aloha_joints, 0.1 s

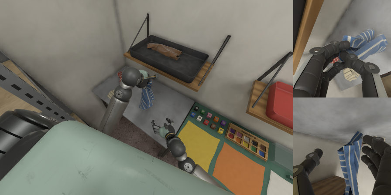R joints 2 29 -65 115 21 -41 -81, 416 47 133, 65 49 -58, -65 75 -10, 80, tips 0 -50 145, 23 48 147, 0 48 146, -23 48 147. L joints 5 8 -8 135 -5 -97 35, 543 213 346, 67 4 -74, -68 -34 -64, 0, tips 0 4 142, 23 5 142, 0 -10 150, -23 10 142. Torso joints 838. Base. Head 23 54. Camera 120 28 814, 53 23 -81, 39 -92 0
[0.088, 0.135, -0.132, 2.355, -0.084, -1.695, 0.619, 0.00, 0.000, 0.004, 0.142, 0.023, 0.005, 0.142, 0.000, -0.010, 0.150, -0.023, 0.010, 0.142, 0.039, 0.510, -1.139, 2.011, 0.365, -0.710, -1.409, 0.63, 0.000, -0.050, 0.145, 0.023, 0.048, 0.147, 0.000, 0.048, 0.146, -0.023, 0.048, 0.147, 0.838, 0.000, 0.000, 0.000, 0.397, 0.950]

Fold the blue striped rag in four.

[0.086, 0.142, -0.136, 2.357, -0.054, -1.693, 0.717, 0.00, 0.000, -0.008, 0.135, 0.023, 0.005, 0.142, 0.000, 0.009, 0.141, -0.023, 0.010, 0.142, 0.039, 0.510, -1.139, 2.011, 0.365, -0.710, -1.409, 0.64, 0.000, -0.050, 0.145, 0.023, 0.048, 0.147, 0.000, 0.048, 0.146, -0.023, 0.048, 0.147, 0.838, 0.000, 0.000, 0.000, 0.395, 0.948]
